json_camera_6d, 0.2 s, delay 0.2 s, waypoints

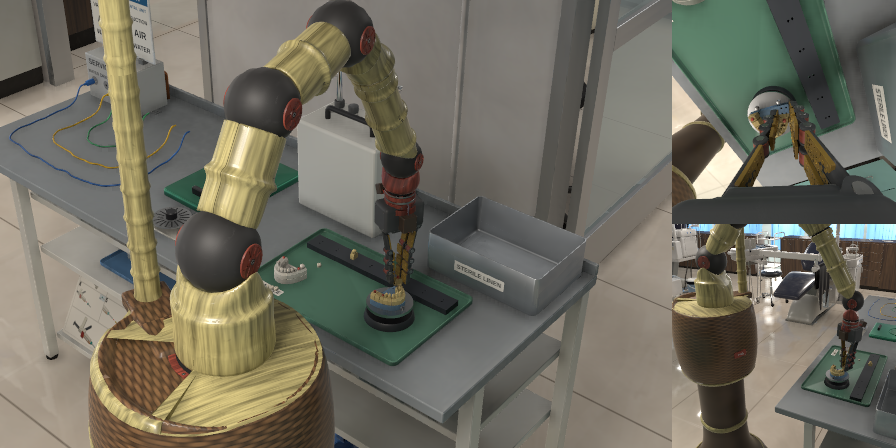R 128 103 2160, -1 85 53, 90 -23 37, 17. Base. Camera 1355, 0 -84 -54
{"arm": {"position": [0.128, 0.103, 2.160], "rotation": [-0.435, -0.481, 0.761, 0.901, -0.227, 0.371], "gripper": 0.017}, "base": [0.000, 0.000, 0.000]}

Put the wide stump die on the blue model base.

{"arm": {"position": [0.129, 0.108, 2.162], "rotation": [-0.440, -0.481, 0.759, 0.898, -0.231, 0.374], "gripper": 0.011}, "base": [0.000, -0.001, 0.000]}
